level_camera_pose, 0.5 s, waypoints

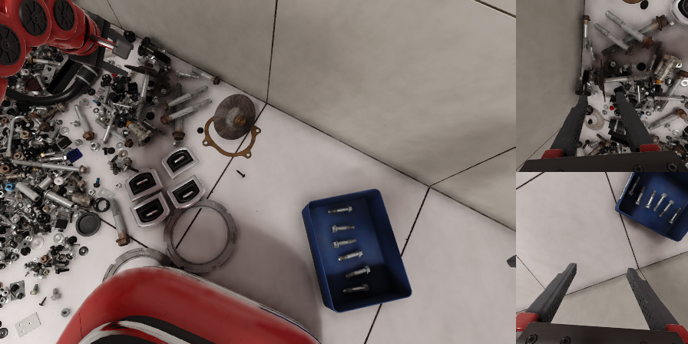R 410 463 -31, 8 100 6, -52 0 85, 80. L -266 567 418, 11 92 37, -25 39 -89, 45. Camera 728, 2 96 29, 100 -2 0
R603616242508600506448500585080 L433642354511592537475539411045

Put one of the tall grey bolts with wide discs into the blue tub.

R603617242 L435659361511592538474539412045
